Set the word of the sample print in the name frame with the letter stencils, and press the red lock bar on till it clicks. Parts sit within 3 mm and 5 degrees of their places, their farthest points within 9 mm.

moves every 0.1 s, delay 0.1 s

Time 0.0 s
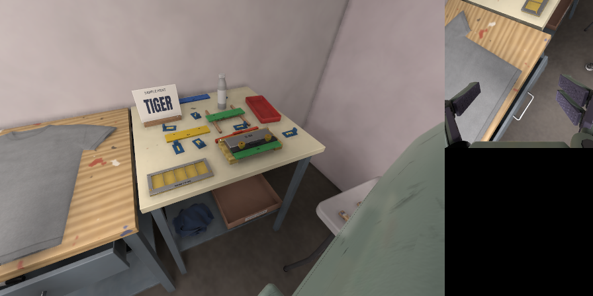C541 R397578279503585552578531446120e428572177

hold
B501499494
B505496480
B509492462
B512490451
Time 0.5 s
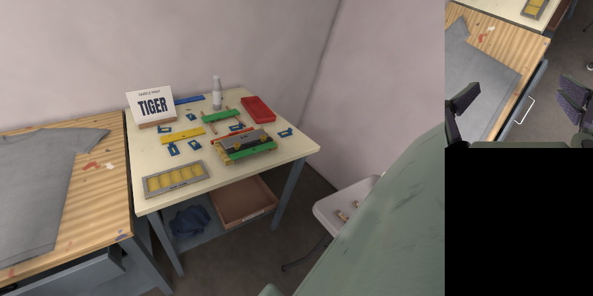C541 R397578279503585552578531446120e429572175

B512490450
B510492459
B505495478
hold
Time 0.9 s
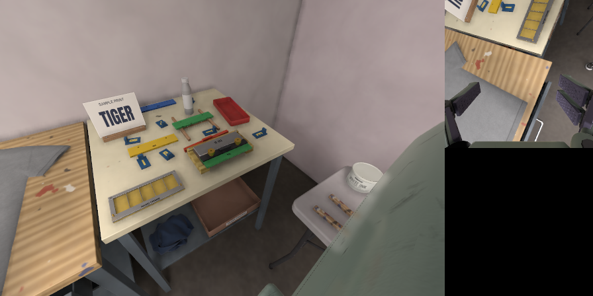C541 R397578279503586552578531445120e428572175

hold
hold
hold
hold
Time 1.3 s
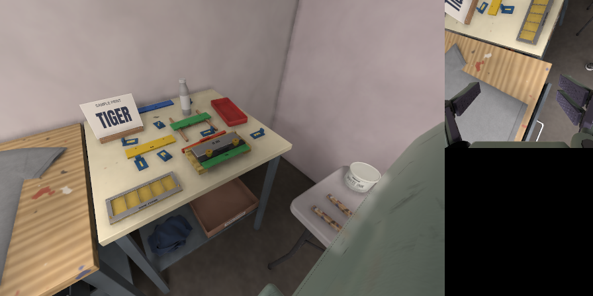C541 R397578279503586552578531446120e428572177

hold
R501500501500500500460
R503501504500500500460
R507503512499501499460
R512505520499502499460
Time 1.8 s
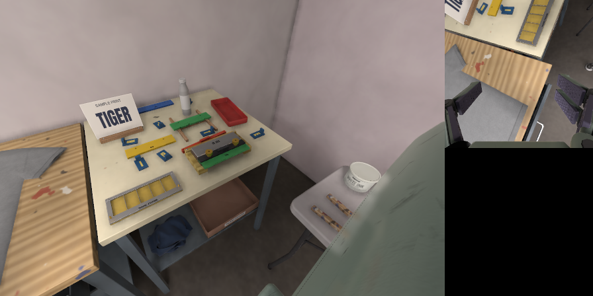C541 R398579280503586552578530445114e428572177

R518506530499503498460
R523508538499504498460
R526509542498504498460
R528510544498504497460
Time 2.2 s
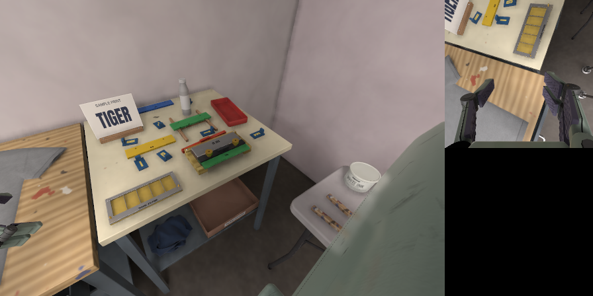C541 R406582294508587550576527441079e422569184

R528510545498504497467
R528510545499504497500
R528510545499504497500e482488537
R528510545499504497500
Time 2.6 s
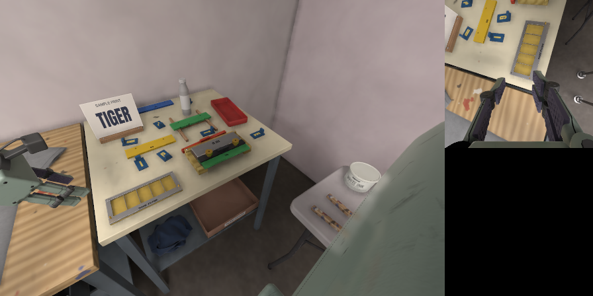C541 R418586313514588546573522436043e413564198

R528509546499505497500
R528510546499505497500
R528510545499504498500
R528510546500504497500
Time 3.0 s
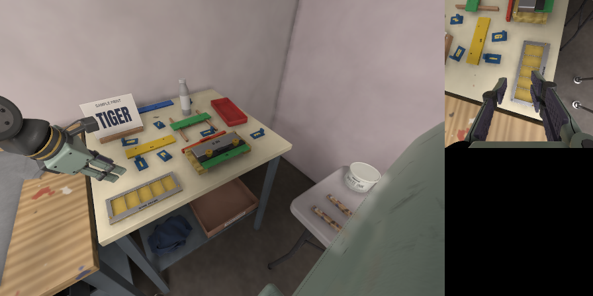C541 R430591333521588542570517430041e406560217

R528509545500504497500
R528510546499504497500
R528510546499504497500
R528510546500504497500
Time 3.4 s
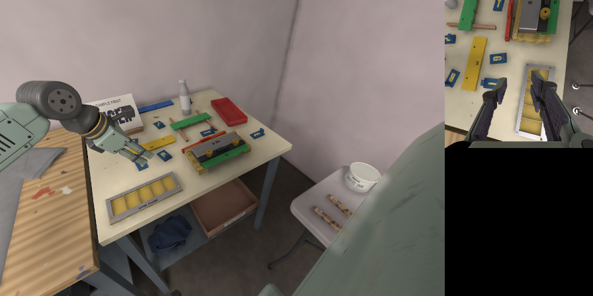C541 R442595352527588539566513426041e403559239

R527510545500504497500
R527510545500504497500
R527510545500504497500
R527511546500504497500
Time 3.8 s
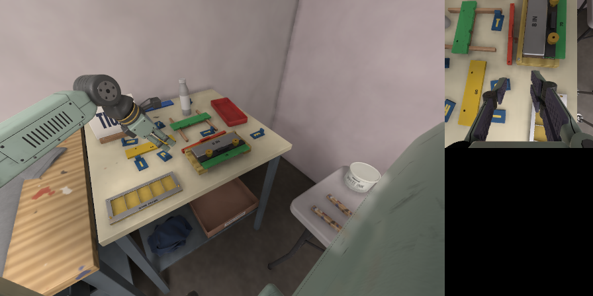C541 R454599371534587536561509422041e405560262

R527511546500504497500
R528511546500504497500
R528511546500504497500
R528511546500504497500
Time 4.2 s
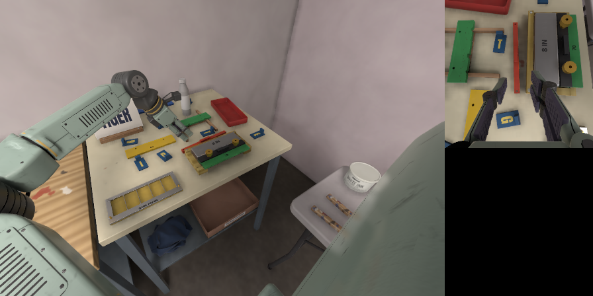C541 R466604391540586533557505418041e412564283

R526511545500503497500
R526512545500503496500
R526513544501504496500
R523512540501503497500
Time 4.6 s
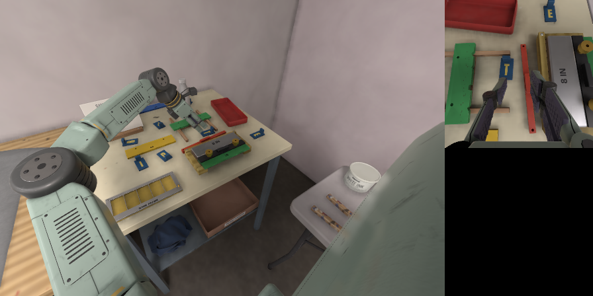C541 R478609410546584529552501414041e426569303

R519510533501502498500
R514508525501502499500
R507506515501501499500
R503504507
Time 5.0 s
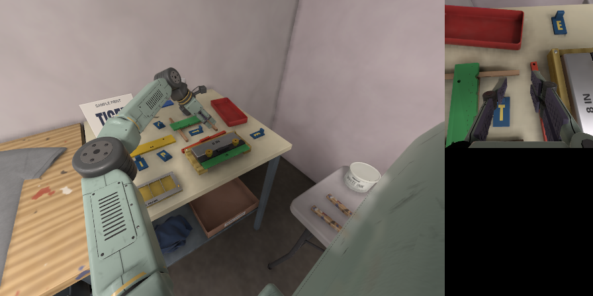C541 R486613423550582527548500412041e440573316

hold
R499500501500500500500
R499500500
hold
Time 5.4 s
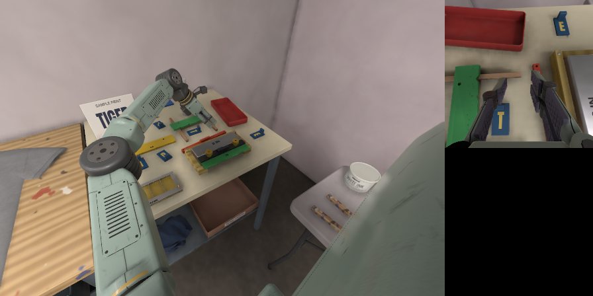C541 R486613424550582528548500412041e443574318

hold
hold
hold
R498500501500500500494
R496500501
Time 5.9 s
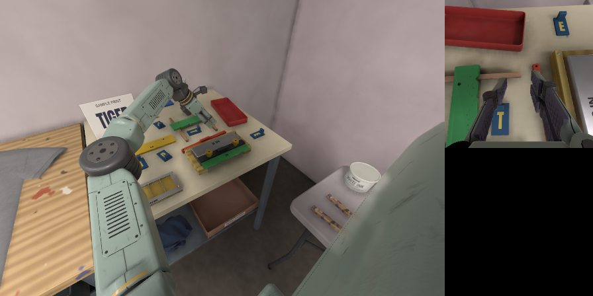C541 R486613424550582528548500412041e443574318

R491500502500499500500
R484500503
R475501505500499500500
R471504505500499500500
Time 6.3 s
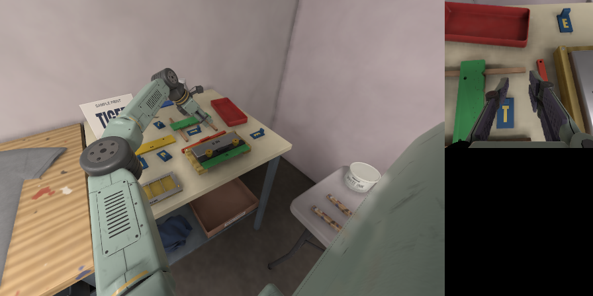C541 R481613425550582528549500413035e443574318

R475506505500499500500
R482507504500499500500
R490506502500499500500
R495504501
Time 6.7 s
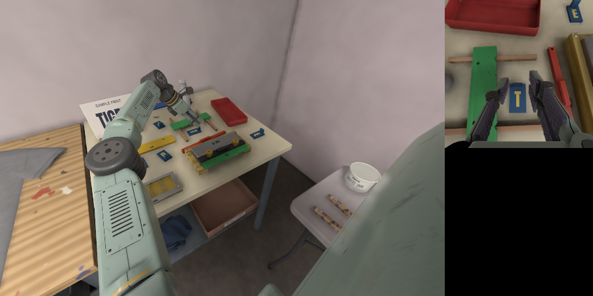C541 R471616426550582529550500414035e444575319

R499502500
hold
hold
hold
R501501501
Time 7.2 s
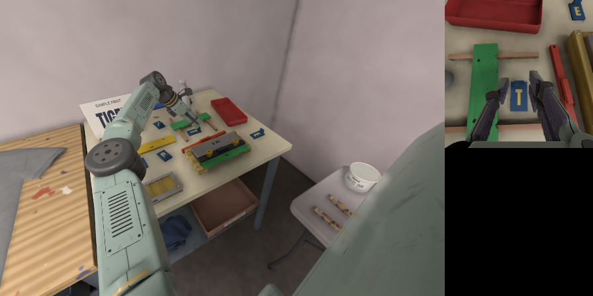C541 R471617426550582529551500414035e444576319

R502502501
R503506501
R504510502
R504512503
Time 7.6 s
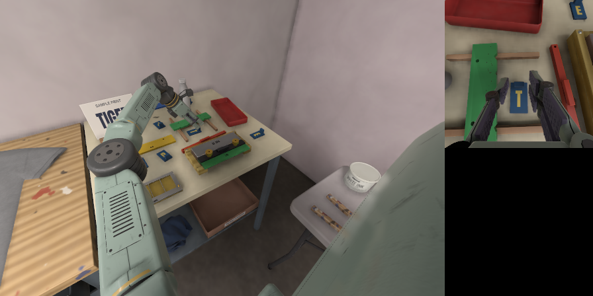C541 R472618427550582529551500414035e444577319

R504511502500500501465
R502508501
R501505500
hold
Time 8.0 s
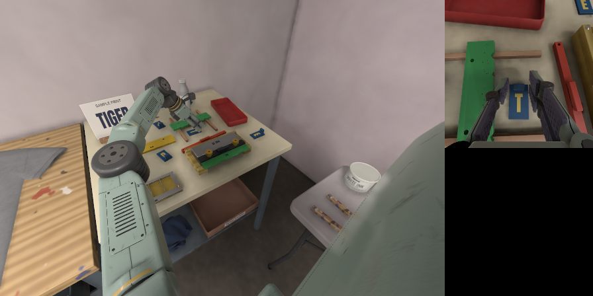C541 R473622428549582529551500414035e445579320

hold
hold
hold
hold
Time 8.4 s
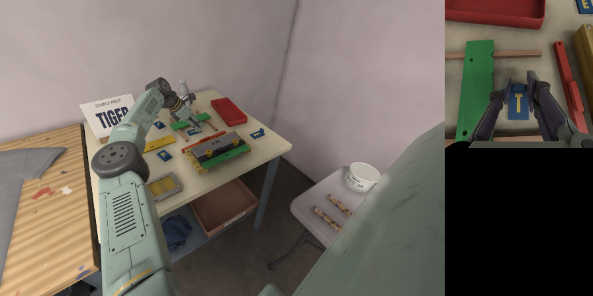C541 R473623428549582529551500414023e445579320

hold
R500498500
R499495499
R497489495499498500500
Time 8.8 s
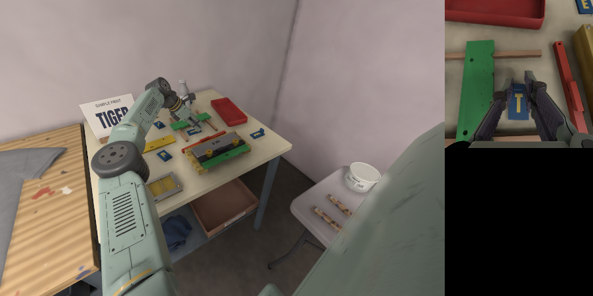C541 R473622428549582529551500414019e445579320

R493485489498495500500
R488482479497490501500
R482483470495486502500
R479487463494484502500
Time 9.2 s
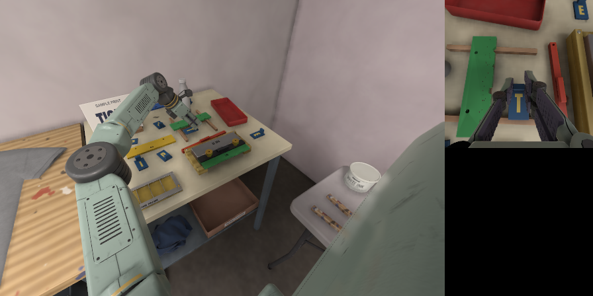C541 R469616421544584531560498420019e437575314

R479491462494483502500
R478494461494482502500e469477460
R477496461495482501500
R477496461496482501500
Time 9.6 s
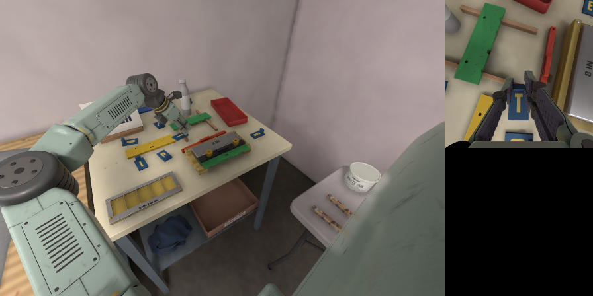C541 R460612405533588535579495438019e421567298

R478497461496482501500
R477498460496481501500
R477499461497481501500
R477499461498481501500
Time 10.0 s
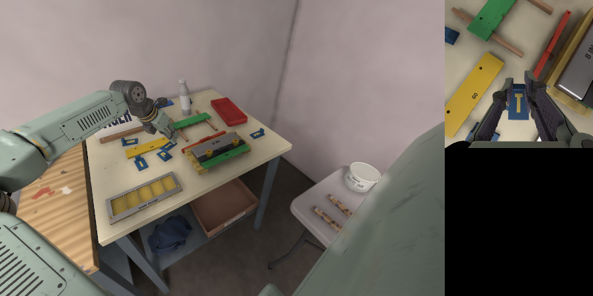C541 R450611388521590538592494462019e412558280

R478500461498481501500e489491460
R478500462499481500500e490496460
R477501462500481500500e490501459
R477501461500481500500e491503458
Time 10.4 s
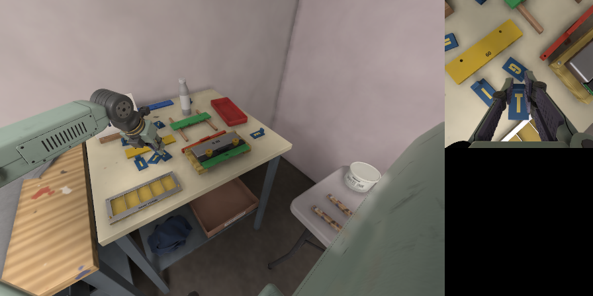C541 R441611371509590542599495490019e408552262

R478501461501481500500e495499459
R478502461502481500500e498496457
R478503462502482500500e497507458
R478505462503482500500e498512458
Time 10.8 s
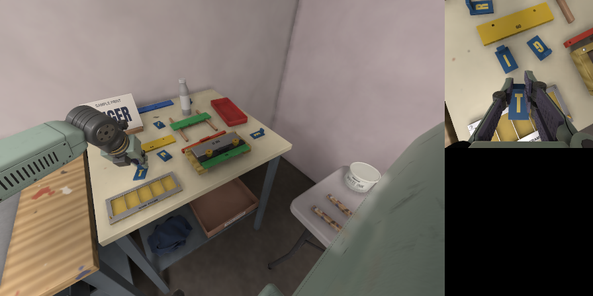C541 R431612355496589545598495518019e405552243

R477505462503481500500
R478505463504482499500
R480507465504483499500
R484509472503487499500
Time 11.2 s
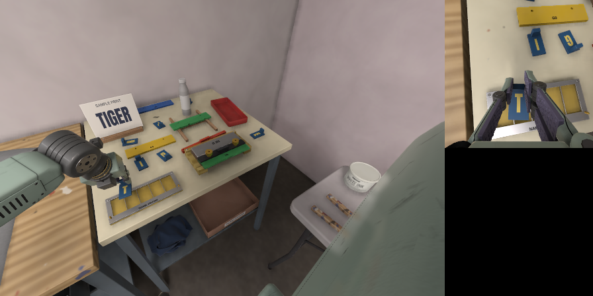C541 R422614339485586548590492543019e406555225

R489509479503491500500
R493506488502494500500
R497504495
R499502499
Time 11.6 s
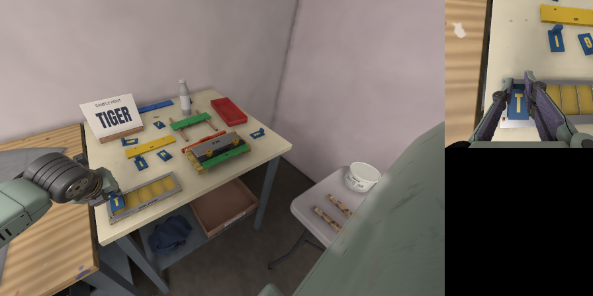C541 R418617331479585549584490554019e408557214

hold
hold
R500501500
R500503500
R500506500500499500500
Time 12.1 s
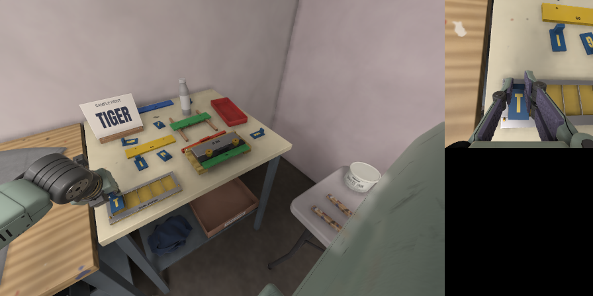C541 R417618331479585549584490554019e408557213

R499507500
R499505500
R498503500
R499501500500500502500
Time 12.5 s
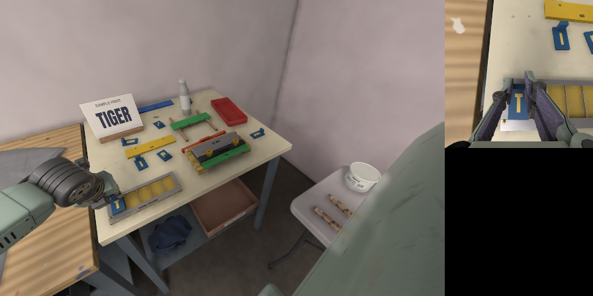C541 R417620331478585549583490554019e408558214

R500501500500500504500
R501502500499500506500
R501503500499500508513
R501503500500500507500
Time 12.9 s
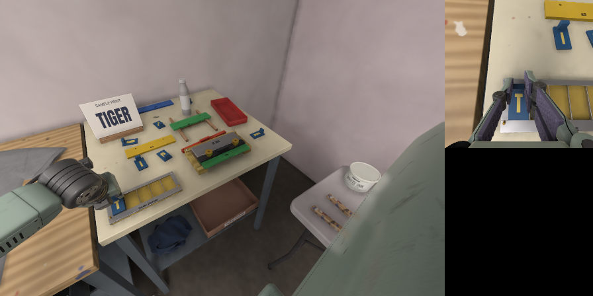C541 R417621331473583548584496554019e408557215

R500502500500500504500
hold
R501500500
hold
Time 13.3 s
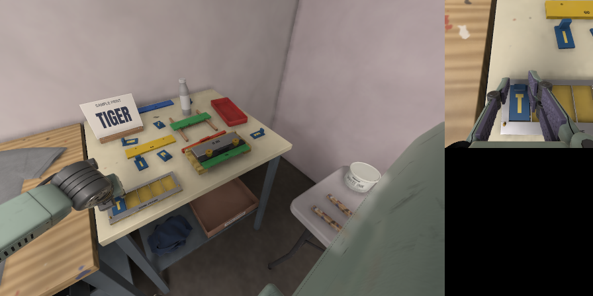C541 R417621331468582548584500555032e407556217

hold
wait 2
R500498500
R500494501
R500487505
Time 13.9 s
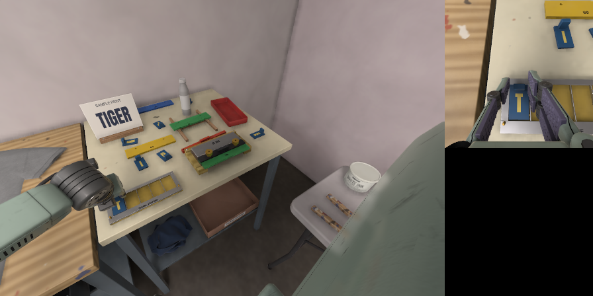C541 R418621331469582548584500554032e408556217

R501481511500499500509
R502480526e494498528
R503485541500498500500e488509546
R504493552500498500500
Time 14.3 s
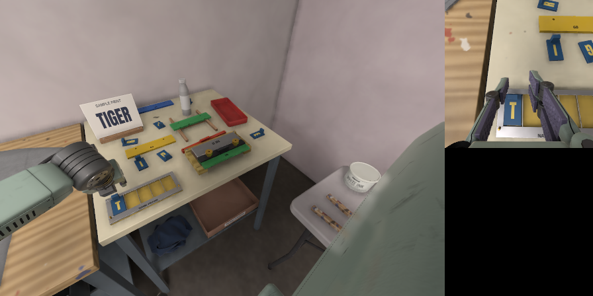C541 R418613339468582548583500555038e407553223

R505498557500498500500
R504502556500497500500
R504505553
R503507544501498501500
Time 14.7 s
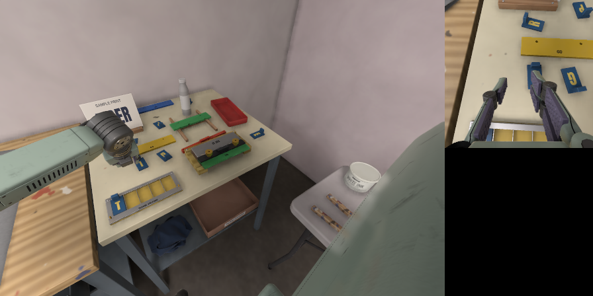C541 R420613362467583546581500559041e404555248

R503508533
R501507519
R500504508
R500502502
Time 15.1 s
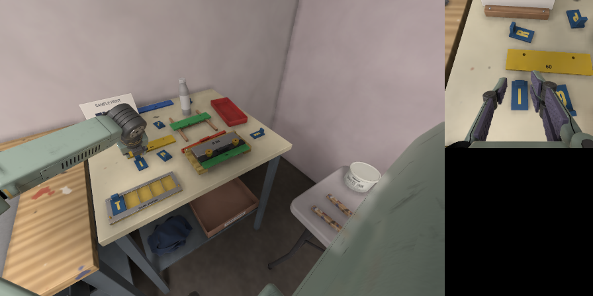C541 R421616374465582546580501560041e406557263

hold
hold
R499501500
R498503501
R497507503
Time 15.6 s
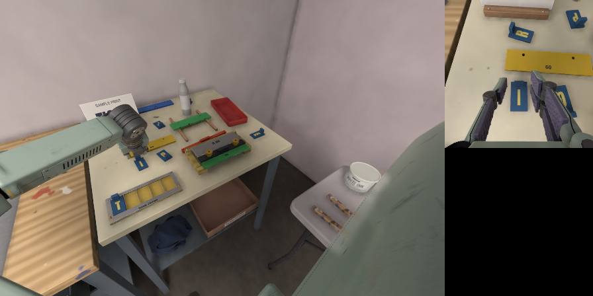C541 R421616374466582546580500560041e406558263

R497510505
R498511505
R498511503500499499460
R499509501
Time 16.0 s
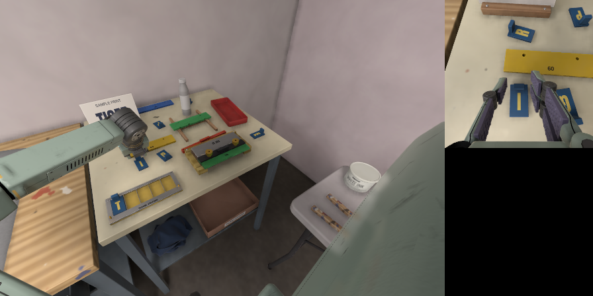C541 R420620376466582546580500560041e406560265

R499505501
hold
R500500500
hold
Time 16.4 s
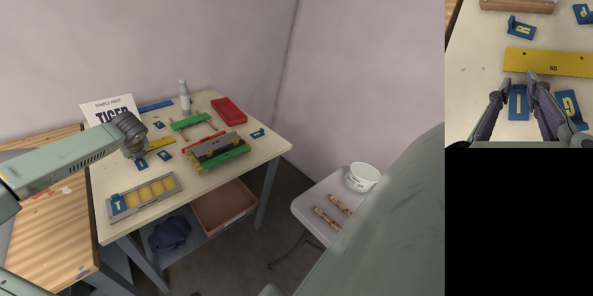C541 R419622376466582546580500560022e406562265

hold
hold
hold
R500498500
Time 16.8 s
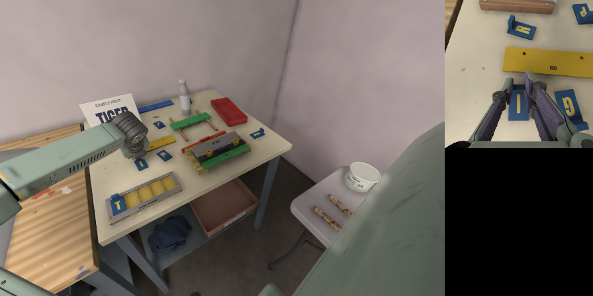C541 R419622376466582546580500560019e406562265

R500496499
R501490493500501500500
R502485485500501499500
R504483471500501497500
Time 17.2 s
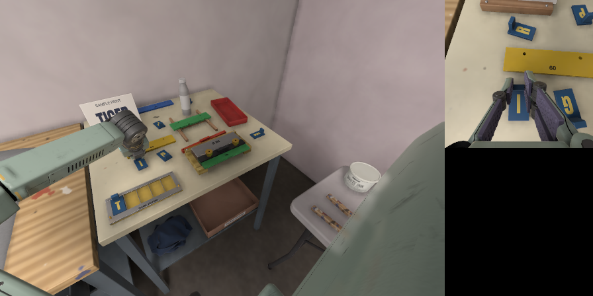C541 R420620375466582546580500560019e406561264

R506486460500502496500
R507490452500503496500
R508493448500503496500
R508498448500503495500
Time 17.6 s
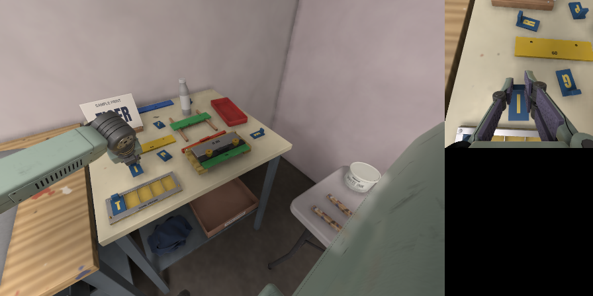C541 R422614360471583547582496558019e404558248

R508503452500502495500
R506508463500502496500
R505510474
R502509485499501499500
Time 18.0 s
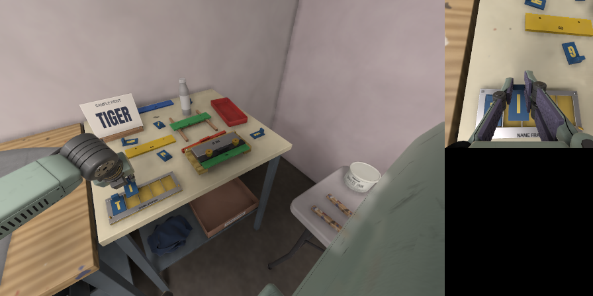C541 R425615340478584549583490555019e404560227

R501506494
hold
R500501500500500499500
R500500500
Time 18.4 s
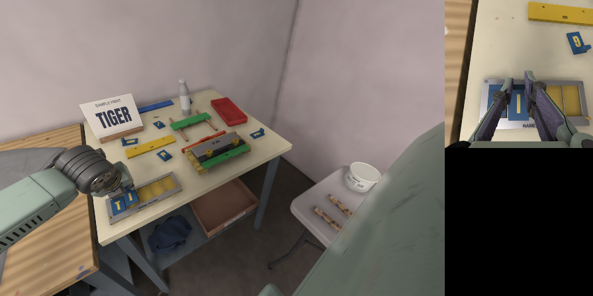C541 R426617336479585549584490554019e404562223

hold
hold
R500501500
R500503500
R500506500
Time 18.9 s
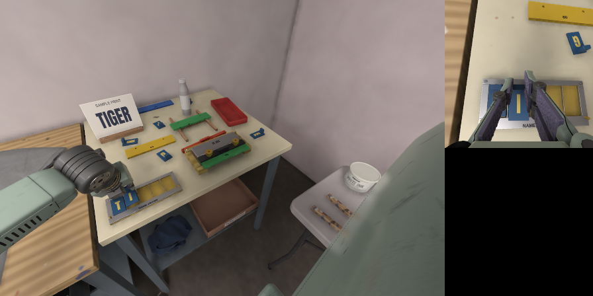C541 R426618336479585549583489554019e404562223

R500506500500500501500
R499505500
hold
R499501501500500501500
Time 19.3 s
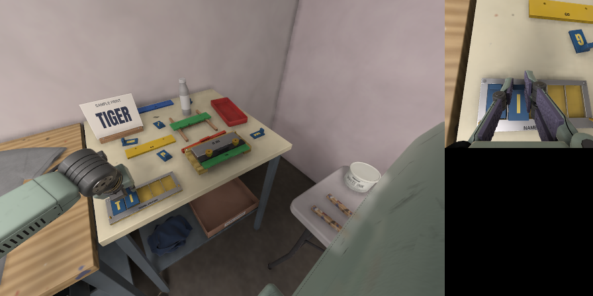C541 R426620336479585549584490554019e404563223

R499501501500500503500
R501502500500500506500
R502503500500500508510
R502503500500500507508
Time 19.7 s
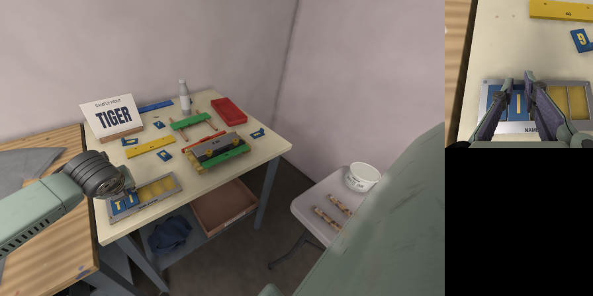C541 R425620337475583549584494554019e404562224

R501501500500500504500
R500500500
hold
hold
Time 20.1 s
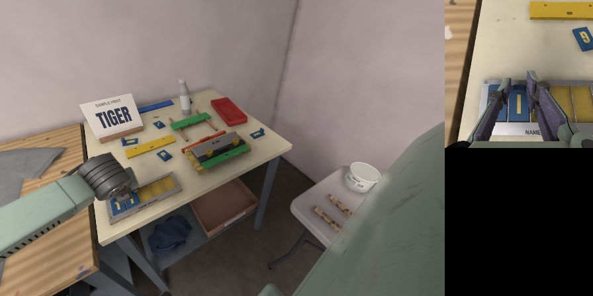C541 R426621337469582549584500554027e404560227

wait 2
R500498500
R500495500
R501489502499501500500
R502483504498503500500
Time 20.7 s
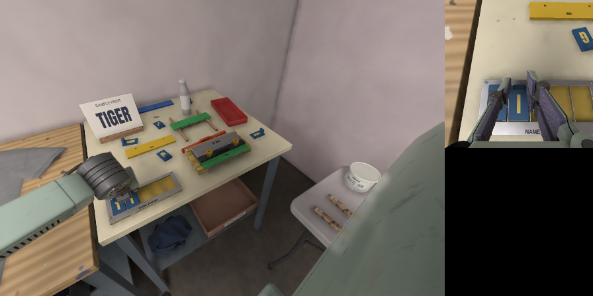C541 R426620337469582549584499554027e404560227

R504483509496508500500
R507486514495513500505
R508491518494517500500
R509495519494517499500
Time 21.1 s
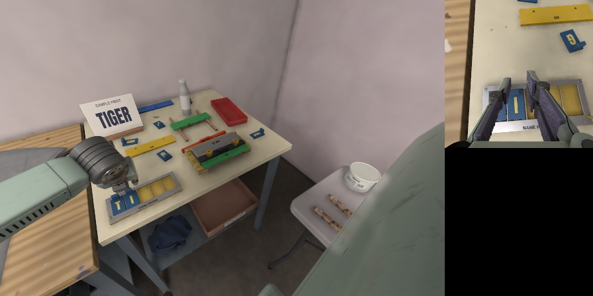C541 R428614340474584548590502544027e405556230

R509497519495518499500
R509499519496518499500
R508500519496519500500
R509500520497519500500
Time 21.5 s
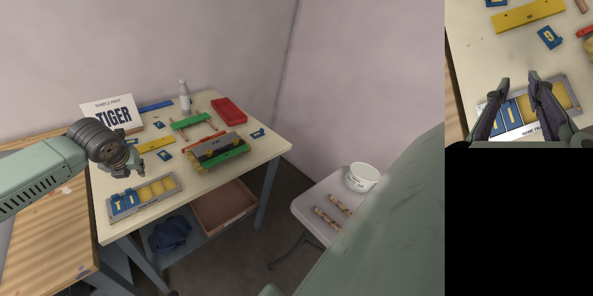C541 R432612348488588546598504519032e404557237

R509500519497518499500
R509501519498519499500
R509501519499519499500
R509501520499519498500
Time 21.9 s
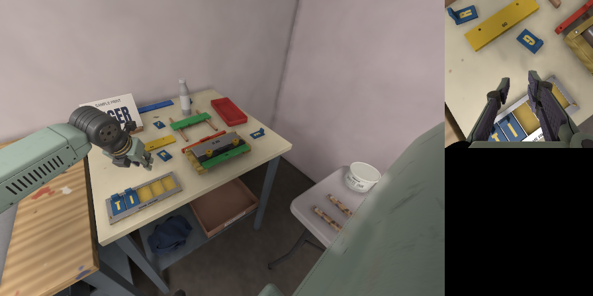C541 R435612356501590543600503491032e403561246

R509501519500518498500
R509502519501519499500
R509503519502519499500
R509503519502518498500
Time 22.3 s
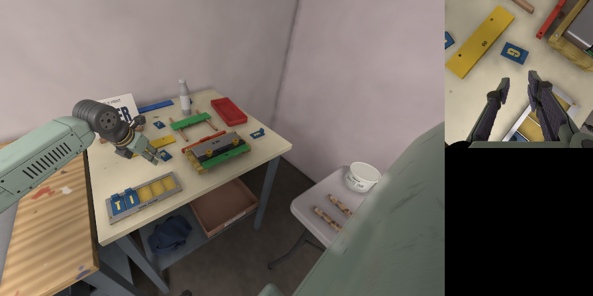C541 R439613365515590540593501463032e402567255

R509504519503518498500
R509504519503518498500
R507505517503516498500
R505505512503512498500
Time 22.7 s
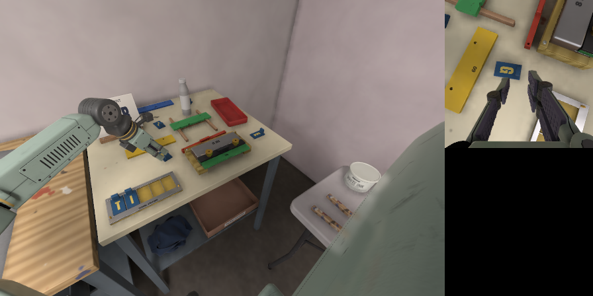C541 R443615373529588537580500440032e403574264

R503504507502507499500
R502502504501503500500
R501501502501501500500
R500501500
